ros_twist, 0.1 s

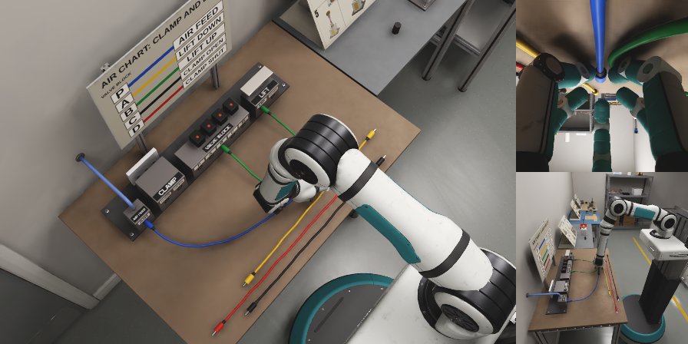R 486 -159 878, -6 -71 -70, 54 -61 58, 32, tips 0 -24 146, 22 -6 145, 14 20 146, -14 19 146, -23 -7 146. Base. Camera 240 367 2264, 25 -28 -93, -75 -66 0

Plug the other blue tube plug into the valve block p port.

twist: {linear: {x: -0.002, y: -0.013, z: -0.015}, angular: {x: 0.00, y: 0.00, z: 0.00}}
gripper: {position: 0.028}
thumb: {thumb_x: 0.000, thumb_y: 0.029, thumb_z: 0.008}
index: {index_x: -0.022, index_y: 0.003, index_z: 0.012}
middle: {middle_x: -0.012, middle_y: -0.021, middle_z: 0.010}
ring: {ring_x: 0.009, ring_y: -0.021, ring_z: 0.001}
little: {little_x: 0.018, little_y: 0.006, little_z: 0.010}
cmd_vel: {linear: {x: 0.000, y: 0.000}, angular: {z: 0.00}}
